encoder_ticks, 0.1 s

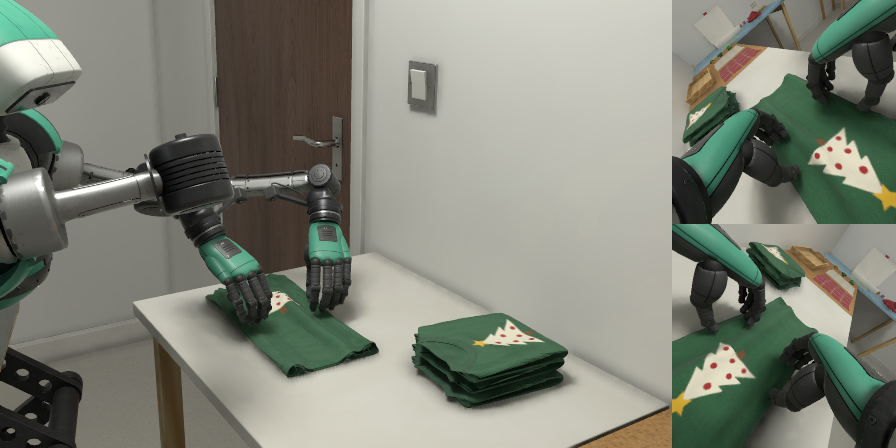R joints 113 -2 -111 96 76 -100 156, 459 54 38, 14 5 -99, 54 -84 3, 47, tips 15 16 124, 21 77 125, 4 78 125, -12 78 121, -28 80 109. L joints 76 24 -55 61 97 -87 -61, 580 78 36, -14 -3 -99, 5 100 -4, 46, tips 15 -16 125, 21 -77 125, 4 -78 125, -13 -78 121, -28 -80 109. Torso joints 184. Base. Camera 285 -1195 593, 24 92 -30, 97 -25 1
3333,2024,786,3136,2913,910,3828,47,15,16,124,21,77,125,4,78,125,-12,78,121,-28,80,109,2917,2320,1419,2740,3146,1063,1352,46,15,-16,125,21,-77,125,4,-78,125,-13,-78,121,-28,-80,109,184,0,0,2048

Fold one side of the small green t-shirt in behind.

3298,2022,796,3121,2890,891,3847,47,15,16,124,21,78,125,4,77,125,-12,78,121,-27,80,109,2906,2324,1418,2747,3141,1081,1361,47,15,-16,124,21,-78,126,4,-78,125,-13,-78,121,-27,-80,109,184,0,0,2048
